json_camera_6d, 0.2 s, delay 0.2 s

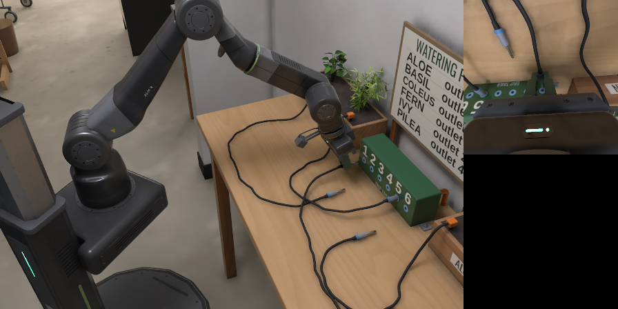R 309 23 1310, 39 65 65, -30 -58 76, 12. Base. Camera 905, -7 -78 -62
{"arm": {"position": [0.309, 0.023, 1.310], "rotation": [-0.872, 0.489, 0.028, -0.300, -0.578, 0.759], "gripper": 0.012}, "base": [0.000, 0.000, 0.000]}

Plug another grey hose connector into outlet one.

{"arm": {"position": [0.314, 0.021, 1.311], "rotation": [-0.872, 0.489, 0.029, -0.299, -0.578, 0.759], "gripper": 0.008}, "base": [0.000, 0.000, 0.000]}
